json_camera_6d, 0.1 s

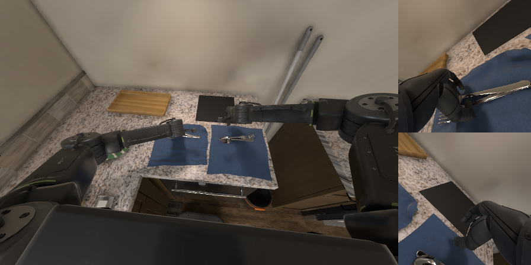R 146 -62 682, -1 50 87, 0 -87 50, 33, tips 12 16 104, 18 62 105, 3 62 105, -11 63 102, -23 64 92. L -104 0 744, -1 55 83, 20 82 -54, 15, tips 14 -20 90, 14 -59 91, 6 -36 62, -9 -34 56, -18 -32 50. Base. Head 6 54. Camera 1542, 0 -58 -81
{"right": {"position": [0.146, -0.062, 0.682], "rotation": [-1.000, -0.003, -0.005, 0.000, -0.865, 0.501], "gripper": 0.033, "thumb": [0.012, 0.016, 0.104], "index": [0.018, 0.062, 0.105], "middle": [0.003, 0.062, 0.105], "ring": [-0.011, 0.063, 0.102], "little": [-0.023, 0.064, 0.092]}, "left": {"position": [-0.104, 0.000, 0.744], "rotation": [0.980, -0.162, 0.115, 0.199, 0.817, -0.541], "gripper": 0.015, "thumb": [0.014, -0.020, 0.090], "index": [0.014, -0.059, 0.091], "middle": [0.006, -0.036, 0.062], "ring": [-0.009, -0.034, 0.056], "little": [-0.018, -0.032, 0.050]}, "base": [0.000, 0.000, 0.000], "head": [0.100, 0.948]}

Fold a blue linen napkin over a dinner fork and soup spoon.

{"right": {"position": [0.146, -0.062, 0.682], "rotation": [-1.000, -0.003, -0.005, 0.000, -0.866, 0.500], "gripper": 0.034, "thumb": [0.012, 0.016, 0.104], "index": [0.018, 0.062, 0.105], "middle": [0.003, 0.062, 0.105], "ring": [-0.010, 0.063, 0.102], "little": [-0.023, 0.064, 0.092]}, "left": {"position": [-0.108, -0.020, 0.721], "rotation": [0.983, -0.148, 0.105, 0.182, 0.819, -0.544], "gripper": 0.019, "thumb": [0.014, -0.017, 0.090], "index": [0.014, -0.062, 0.091], "middle": [0.006, -0.036, 0.062], "ring": [-0.009, -0.034, 0.055], "little": [-0.018, -0.033, 0.049]}, "base": [0.000, 0.000, 0.000], "head": [0.100, 0.948]}
